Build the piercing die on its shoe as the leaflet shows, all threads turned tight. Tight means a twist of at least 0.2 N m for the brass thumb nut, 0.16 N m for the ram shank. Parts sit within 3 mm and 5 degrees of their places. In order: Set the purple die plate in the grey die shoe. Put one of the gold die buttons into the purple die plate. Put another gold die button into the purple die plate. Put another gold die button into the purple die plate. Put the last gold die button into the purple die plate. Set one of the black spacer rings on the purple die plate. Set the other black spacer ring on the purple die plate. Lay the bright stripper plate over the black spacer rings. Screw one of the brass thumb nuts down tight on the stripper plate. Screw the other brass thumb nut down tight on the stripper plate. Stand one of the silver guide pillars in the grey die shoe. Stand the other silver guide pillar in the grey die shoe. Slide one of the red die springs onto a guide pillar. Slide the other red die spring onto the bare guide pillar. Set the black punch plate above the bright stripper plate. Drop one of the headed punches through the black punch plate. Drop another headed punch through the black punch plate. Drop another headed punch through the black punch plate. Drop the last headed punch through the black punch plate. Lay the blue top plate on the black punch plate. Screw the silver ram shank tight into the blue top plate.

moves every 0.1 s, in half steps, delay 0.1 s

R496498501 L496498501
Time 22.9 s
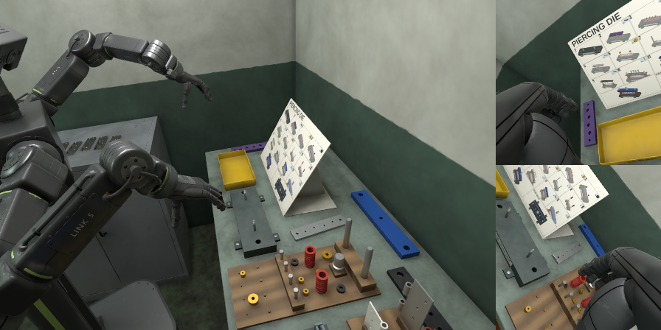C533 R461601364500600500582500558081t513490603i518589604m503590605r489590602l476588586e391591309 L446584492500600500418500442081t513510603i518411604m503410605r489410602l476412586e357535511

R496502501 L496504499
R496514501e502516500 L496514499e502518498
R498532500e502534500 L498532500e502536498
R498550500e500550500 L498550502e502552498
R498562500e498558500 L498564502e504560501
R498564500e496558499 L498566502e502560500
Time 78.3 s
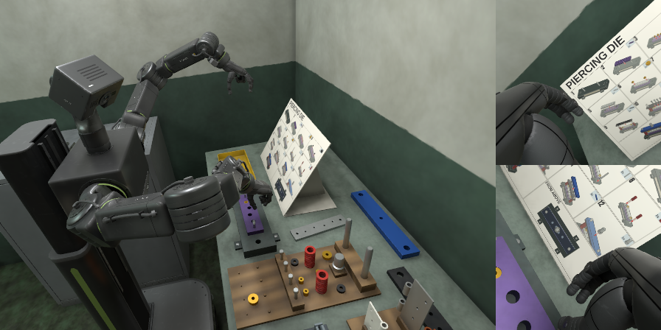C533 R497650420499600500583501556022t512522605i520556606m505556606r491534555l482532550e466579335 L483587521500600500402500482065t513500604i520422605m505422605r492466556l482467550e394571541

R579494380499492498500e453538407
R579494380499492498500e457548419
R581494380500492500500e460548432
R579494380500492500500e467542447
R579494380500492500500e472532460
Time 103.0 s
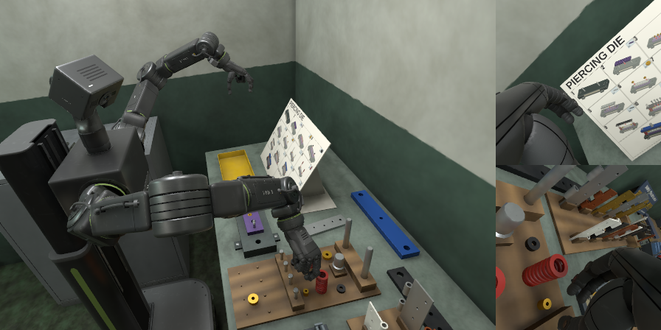C533 R519652360481597486563501422022t513522605i520557606m505557605r492534555l482533550e464572338 L483587521500600500402500482065t513500604i520422605m505422605r492466556l482467550e394571541

R503518489
R500510494499502498500
hold
hold
hold
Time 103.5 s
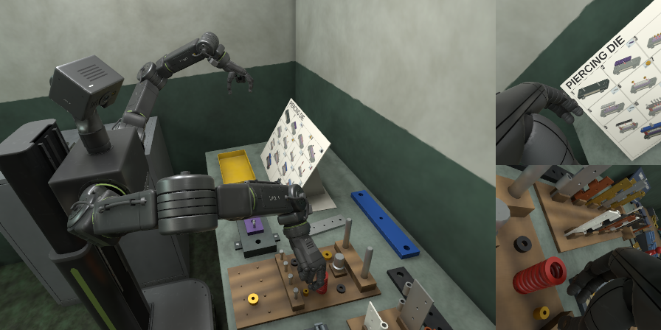C533 R520655358481597485560500420022t513522605i520557606m505557605r492534555l482533550e465573339 L483587521500600500402500482065t513500604i520422605m505422605r492466556l482467550e394571541

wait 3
R498500501
hold
hold
R496520499
R496542499
R495558497
R499556498
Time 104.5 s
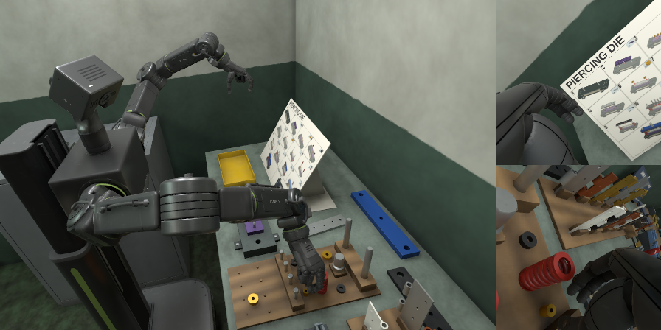C533 R520660358481597485560500420022t513522605i520557606m505557605r492534555l482533550e467576340 L483587521500600500402500482065t513500604i520422605m505422605r492466556l482467550e394571541

R499540498
R498524499t500503500i500496500m500497500
R498510499t500506500i500494500m500495500
Ri500494500
R498502501t500505500i500494500m500495500
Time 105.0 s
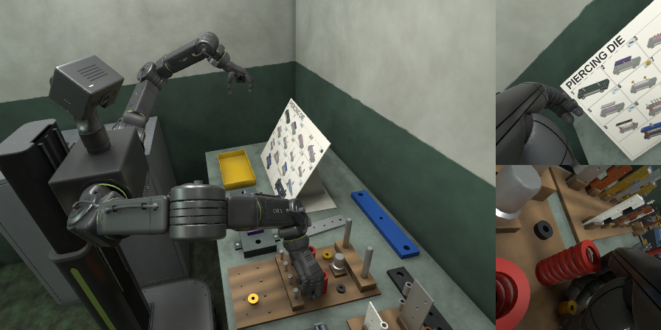C533 R520666358481597485560500420013t513527605i520552606m505553605r492534555l482533550e469579340 L483587521500600500402500482065t513500604i520422605m505422605r492466556l482467550e394571541

R496500501t500505500i500494500m500495500
Rt500505500i500499500m500495500
R496498501t500501499i500498499m500499499
Rt501506497i499495498m500498498
Rt501511496i498492498m500496498r500500498l500500498
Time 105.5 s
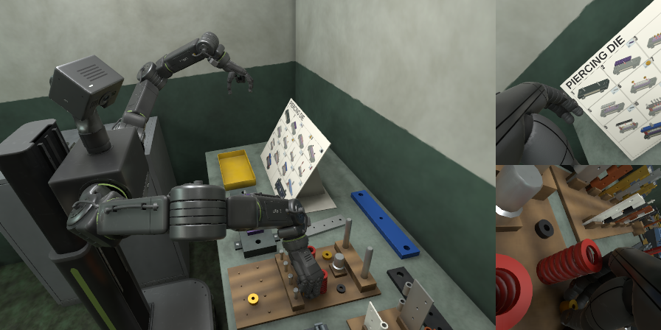C533 R520666358481597485560500420008t513529605i520549606m505550605r492534555l482533550e469579340 L483587521500600500402500482065t513500604i520422605m505422605r492466556l482467550e394571541

Rt501514495i498492497m500494497
Rr500500497
Rl501500498
R498494499r500500498
R498482501r500500498l500500498
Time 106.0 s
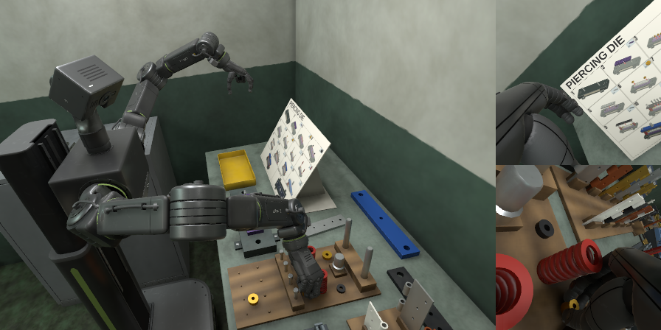C533 R520666358481597485560500420005t512530604i520547605m505549605r492534552l483533547e469579340 L483587521500600500402500482065t513500604i520422605m505422605r492466556l482467550e394571541

R498460501
R494436508r500500498l500500498
R488414518e479448506
R481412530502492499500r500500498l500501498e475440509
R476424540506480498500e472444504
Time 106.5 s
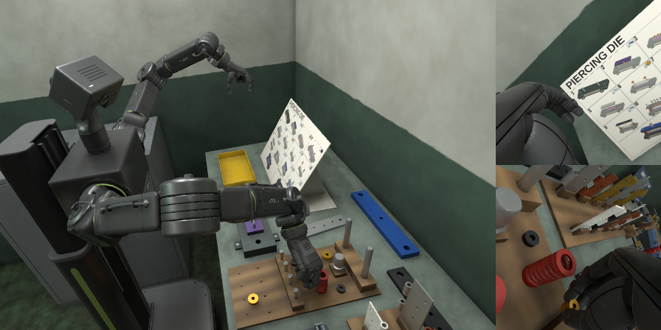C533 R518653361481597486560500420005t512530604i520547605m505549605r492534550l482534544e465572340 L483587521500600500402500482065t513500604i520422605m505422605r492466556l482467550e394571541

R471444545508468500500
R468462550512458499500r500501499l500501499
R466474555512454497500
R463482562513452496500
R459488570513452496500
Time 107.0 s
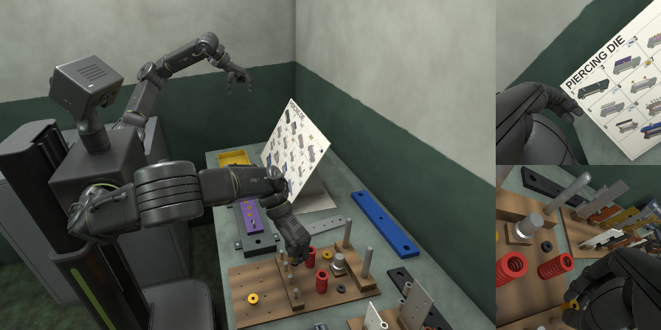C533 R512645372487598488580503440005t512530604i520547605m505549605r492534548l482535543e459565336 L483587521500600500402500482065t513500604i520422605m505422605r492466556l482467550e394571541

R458492572513454496500t502513496r500501499e488490493
R456494574513454496500e491490498
R456496574513452496500e493492498
R456496574514452498500e500506492
R456496573514452498500e504518484
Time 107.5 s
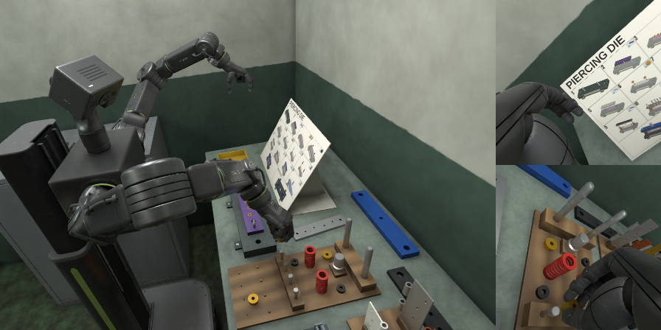C533 R504644388493600493596505471005t513530604i520547605m505549605r492535547l482535543e457564335 L483587521500600500402500482065t513500604i520422605m505422605r492466556l482467550e394571541

R456494573514452498500e508524485
R458496572513452496500e512532484
R458494574513452496500e513532488
R458496572513452496500
R459498570513452496500
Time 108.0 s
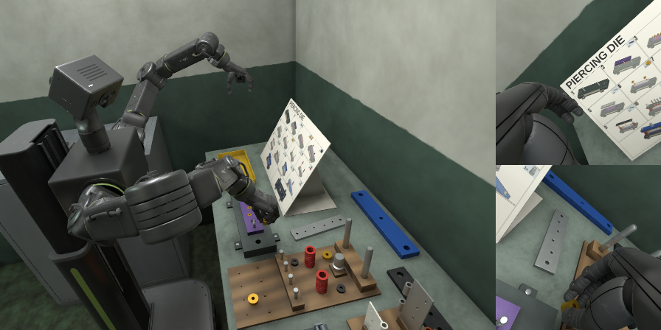C533 R496643403496600500600504506005t513530604i520547605m505549605r492535547l482535543e459569333 L483587521500600500402500482065t513500604i520422605m505422605r492466556l482467550e394571541

R462504565513452496500
R465520560514458498500
R469540552512466499500
R476556540508478500500e531532522
R486560523e529532523
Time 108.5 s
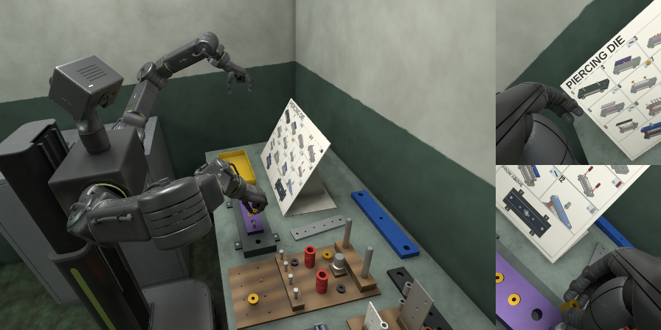C533 R489648416497600507594500533005t513530604i520547605m505549605r492535547l482535543e464574335 L483587521500600500402500482065t513500604i520422605m505422605r492466556l482467550e394571541

R493548510
R496530501
R498514499
hold
hold
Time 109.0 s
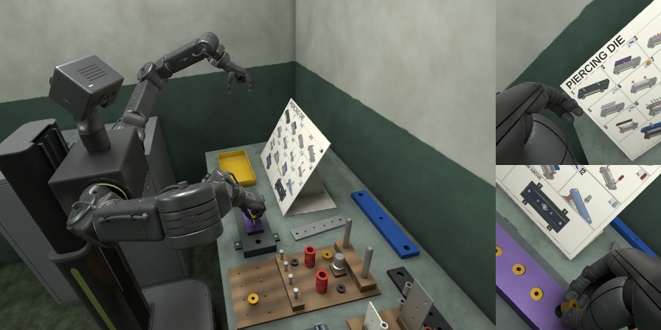C533 R488655417497600508594500535005t513530604i520547605m505549605r492535547l482535543e466577337 L483587521500600500402500482065t513500604i520422605m505422605r492466556l482467550e394571541

hold
R498504499504500499500
R498508499508500498500
R496510499510500497500
R496510499509500495500
R498508501
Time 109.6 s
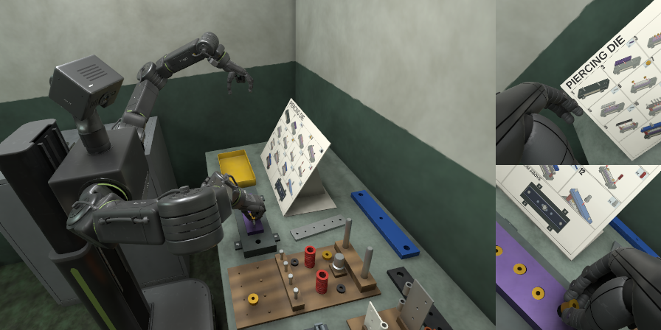C533 R488656417498599512594498535005t513530604i520547605m505549605r492535547l482535543e467580335 L483587521500600500402500482065t513500604i520422605m505422605r492466556l482467550e394571541

R500508500e504522493
R501504498502500499500e502522493
R499502496e501524487
R496502495
R496502495
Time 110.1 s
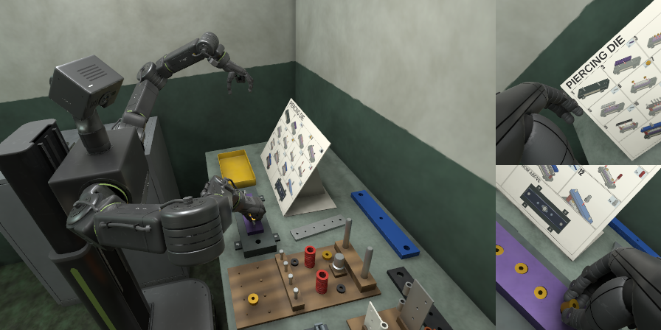C533 R488657417499599514594496535005t513530604i520547605m505549604r492535547l482535543e467584333 L483587521500600500402500482065t513500604i520422605m505422605r492466556l482467550e394571541

R497500497493500498500
R498500501484500494500
R497500505475500490500
R496502509470500488500t501511496i499494498m500496498r499501500
R496504507470500488500t500509497i499495498m500497499
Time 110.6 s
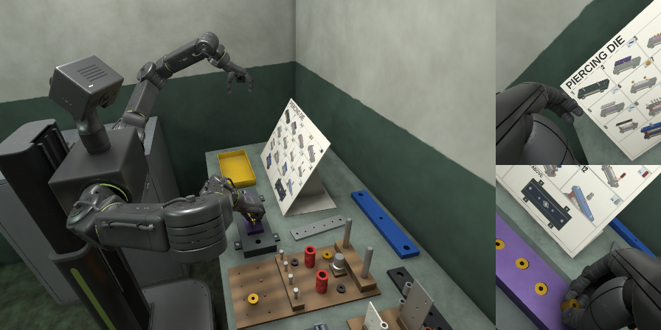C533 R488658417502600505594496535005t513530604i520547605m505549604r492535547l482535543e469582339 L483587521500600500402500482065t513500604i520422605m505422605r492466556l482467550e394571541

R495504505475500490500t500507498i499496499r500501500
R497502503t500502500i499499500m500499500r501500500
R498500501493500498500t500499500i500501500m500500499r501499500
Rt501499500m500501500r500499500
Rt501498500i500502500m500502500
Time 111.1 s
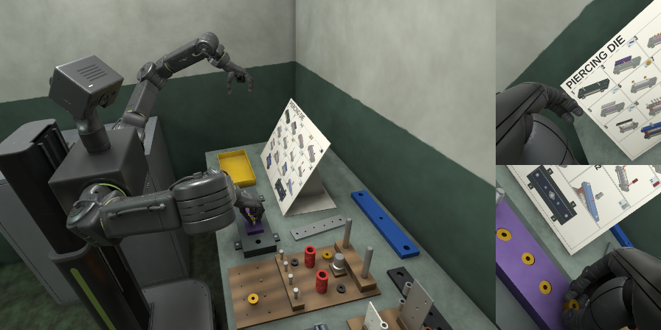C533 R488658418507599491593496536007t512529605i520548606m505550605r492536547l482535543e471579347 L483587521500600500402500482065t513500604i520422605m505422605r492466556l482467550e394571541

R498498499t501498500i500503500m500502500
R498496499t500495500i500507500m500505500r500500501l500500501
R499490498505500505500t500494500i500507500r500500503
R501484496511500509500t500496500i500504500m500502500r500499503l500498504
R501480496515500510500r500499506l501497504
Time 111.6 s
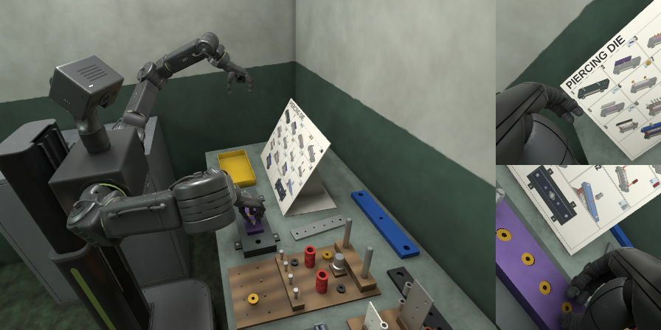C533 R488657418506600492593497536019t513524604i520555605m505555605r492535549l482535544e470579345 L483587521500600500402500482065t513500604i520422605m505422605r492466556l482467550e394571541

R501482496515500510500l501499504e486496466
R501486496510500507500l500500503
Rr500500502l500500502
hold
Rl500500501
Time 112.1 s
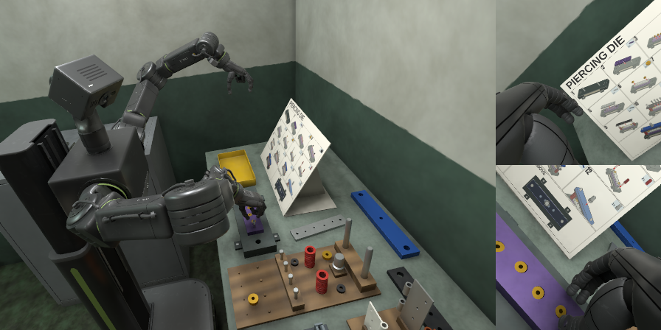C533 R488654418500600500593500535020t513523604i520556605m505555605r492534555l482533549e468578340 L483587521500600500402500482065t513500604i520422605m505422605r492466556l482467550e394571541

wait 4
Rt500497501i499505501m500497498
Rt500487502i498516502m499487488
Rt500475501i496526501m499483475
Rt500471498i494527497m500485467
Rt500478497i495518496m501495471
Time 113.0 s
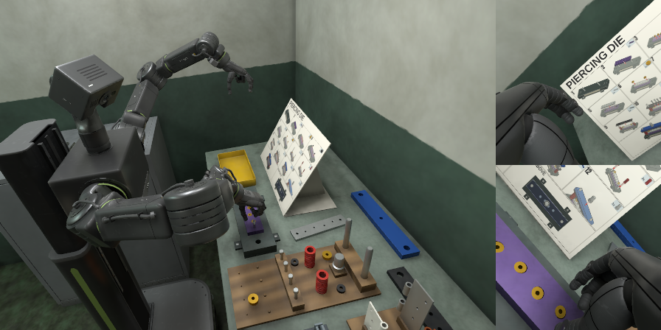C533 R488654418500600500594500535033t513511607i518571608m504543592r492534555l482533550e468578340 L483587521500600500402500482065t513500604i520422605m505422605r492466556l482467550e394571541

Ri496508497m501499483
hold
Rm500500497
hold
Rm500500499
hold
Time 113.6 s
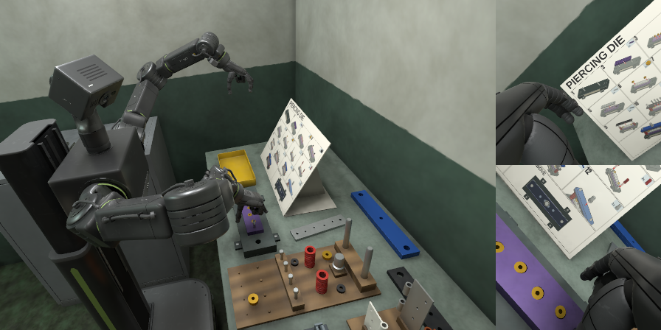C533 R488654418500600500593500535059t513489603i513586605m505537562r492534555l482533550e468578340 L483587521500600500402500482065t513500604i520422605m505422605r492466556l482467550e394571541

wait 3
R502478493t500508501i500495500
R509458487500502500500t500512497i500489493
R526452468500516500500t500515492i500489491
R544462448500532500500t500513487i500492488
R560478431500544500500t500510489i500493490e481496468
R569490421500548500500t501511493i501490494e483502469
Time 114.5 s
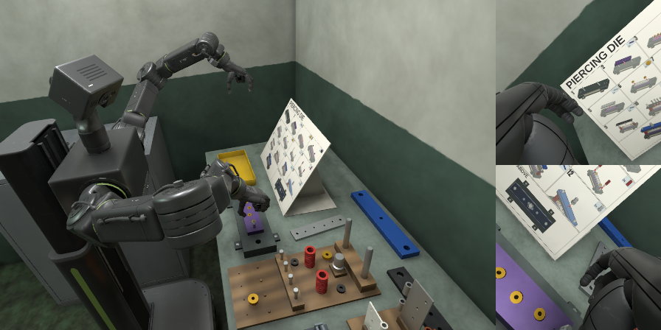C533 R492648414500600500596500529036t513506597i513572597m505537562r492534555l482533550e465576336 L483587521500600500402500482065t513500604i520422605m505422605r492466556l482467550e394571541

R574496417500550500500t500501500i500499499e486506471
R576498415500550500500t500505499i501495498m500500499r500500499l501500499e489510474
R576500415499552498500i500496500m500500501r500500501l501500500e492510479
R578500414499552498500t500502499i501496499m500499500r499500500e493508483
R578500414499552498500t500504499i500495499m500500498r500500499l500500499
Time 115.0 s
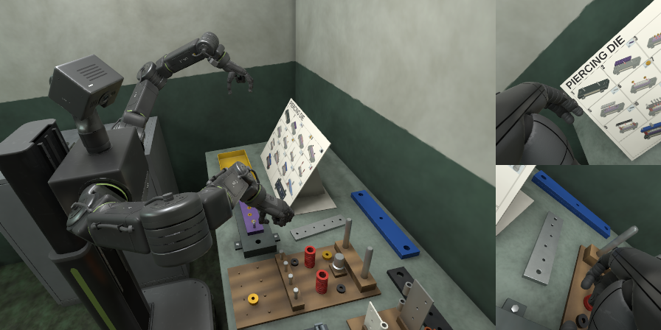C533 R508647396500600501600500490022t513516590i514563591m505537562r492534555l482533549e462577329 L483587521500600500402500482065t513500604i520422605m505422605r492466556l482467550e394571541

R578498414499550498500t500501500i500499500m500501500r499500500l500500501
R576500415498550499500i500497500m500501500r500499500l500500501
R576500415498550499500i500502500m500500501r500500501l500500501
R576500415498552501500e512508513
R576500415500552500500i500502500e516508519
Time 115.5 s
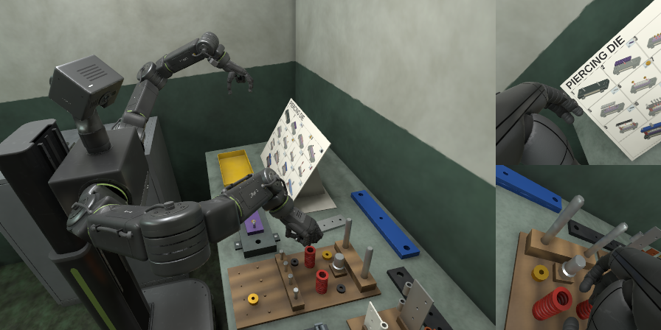C533 R525647378500600500590500456019t513517590i514561591m505537562r492534555l482533550e462580328 L483587521500600500402500482065t513500604i520422605m505422605r492466556l482467550e394571541

R573502418499550498500
R570510422499548498500
R559532436498540499500
R548552447498532499500
R530564467
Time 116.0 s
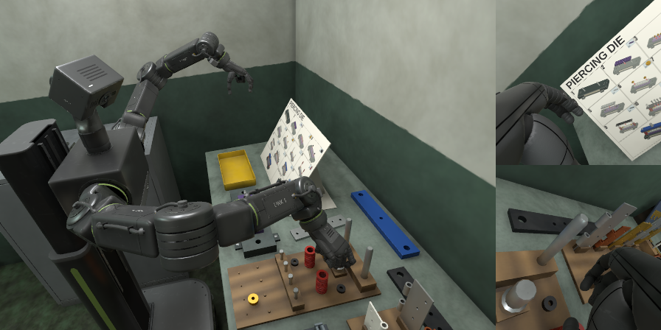C533 R538649363499600501571501430020t513517590i514562591m505537562r492534556l482533550e466583332 L483587521500600500402500482065t513500604i520422605m505422605r492466556l482467550e394571541

R516560481499510498500
R504542493
hold
hold
hold
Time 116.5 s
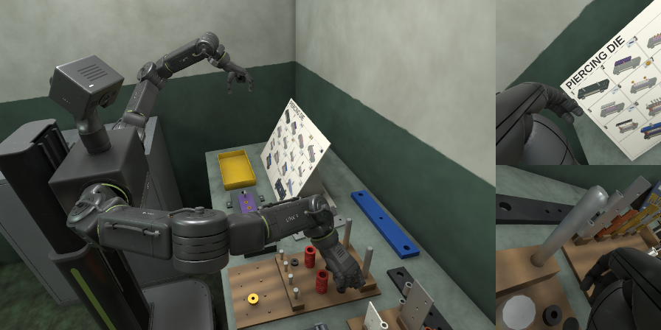C533 R542660359500600500565500424020t513517590i514562591m505537562r492534556l482533550e469589334 L483587521500600500402500482065t513500604i520422605m505422605r492466556l482467550e394571541

hold
R500522500e507506510
R500542500e510516514
R498558501e513524515
R498556501
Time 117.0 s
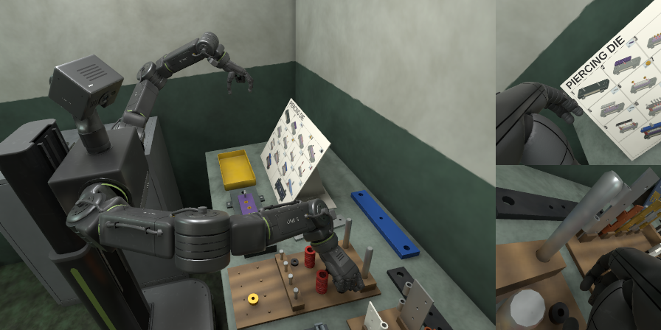C533 R542665359500600500565500424020t513517590i514562591m505537562r492534556l482533550e470591336 L483587521500600500402500482065t513500604i520422605m505422605r492466556l482467550e394571541

R498542501
Rt501503500i500498500
R498510501t501505500i500495500
hold
R498502499i501495500
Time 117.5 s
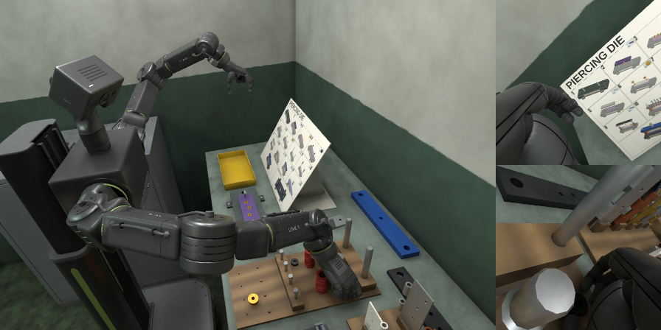C533 R542671359500600500565500424014t514521590i514558591m505537562r492534556l482533550e471594337 L483587521500600500402500482065t513500604i520422605m505422605r492466556l482467550e394571541

Rt500502500i500495500
hold
Rt500502500i500496501
Rt500499500i500500501
Rt500501499i500498499r500500499l500500499
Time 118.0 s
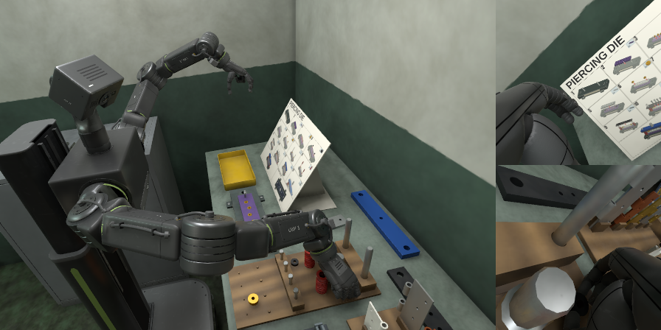C533 R542671359500600500565500424010t514522591i515554592m505537562r492534556l482533550e471594337 L483587521500600500402500482065t513500604i520422605m505422605r492466556l482467550e394571541

Rt501504498i501496498m500500498r500500497l500500498
Rt501506497i501494497m500500497l501500498
Rt501505498i501495498l501500498
Rt501506498i501493498m500500497r500500498l501500498
Rr500500498
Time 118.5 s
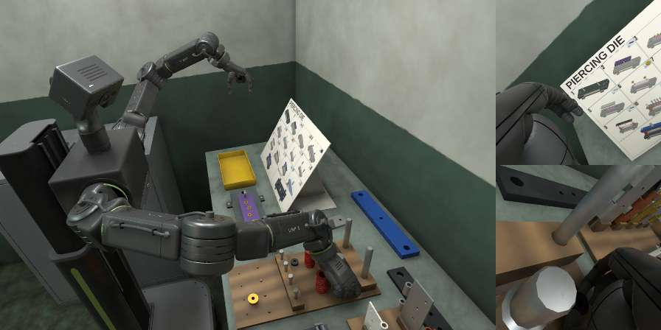C533 R542671359500600500565500424009t514524590i515553591m505537559r492534552l483533547e471594337 L483587521500600500402500482065t513500604i520422605m505422605r492466556l482467550e394571541

Rm500500497r500500498l500500498
R498498501r500500498l500500498
R498496501
R498482501m500500498r500500498l500501498
R498462501
R493436506
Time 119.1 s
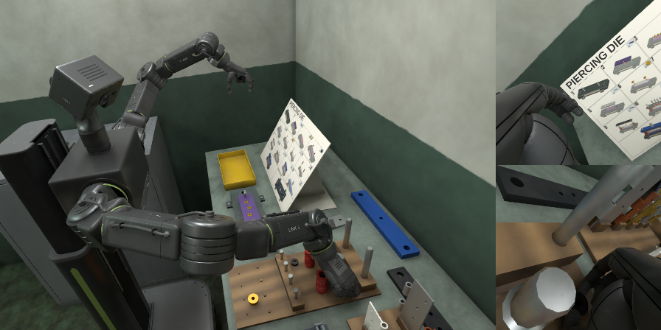C533 R542670359500600500565500424008t515524590i515553592m505537555r492533550l482533545e471593337 L483587521500600500402500482065t513500604i520422605m505422605r492466556l482467550e394571541

R486414516m500501498r500501499l500501499e486454494
R472408535500494500500
R456416560500486500500
R442436583500478500500
R431462602500474500500r499501499e497464518
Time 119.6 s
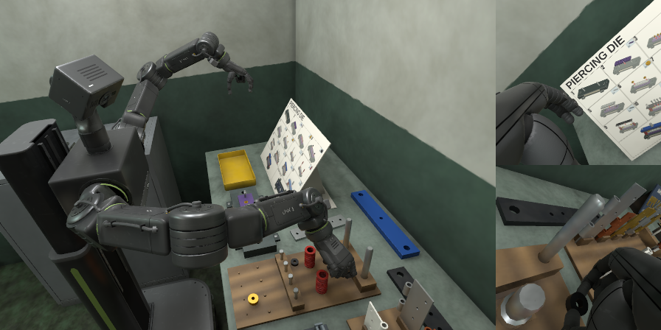C533 R538653366500600500568500427009t515524591i515553592m505538553r492534548l482535543e467583335 L483587521500600500402500482065t513500604i520422605m505422605r492466556l482467550e394571541

R423480611500472500500e502456537
R420492616500474500500e505456548
R418496616501474502500e506452560
R418498616501474502500e507454571
R418498616501472502500e508460575
